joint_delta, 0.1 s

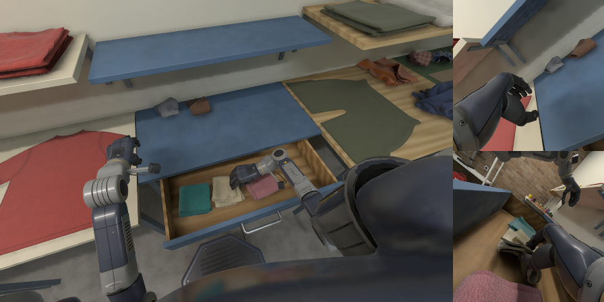R joints -102 -23 98 64 -88 86 69, 363 -147 715, 1 50 -87, 2 87 50, 4, tips 22 33 125, 21 53 126, 8 51 126, -13 47 121, -28 49 109. L joints -57 0 53 119 -4 -54 4, 511 177 932, 47 0 -89, -89 1 -47, 41, tips 15 -19 125, 21 -74 125, 4 -75 125, -12 -75 122, -28 -77 110. Torso joints 581. Base. Head -18 56. Camera 100 -22 1431, 53 -17 -83, -31 -95 0

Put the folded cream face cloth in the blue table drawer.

R498493496502492495504496t499542478i498475488m496488493r500501500l500500500 L500500500500500500500501t500501500i500500500m500500500r500500500l500500500 B500500500 E501500
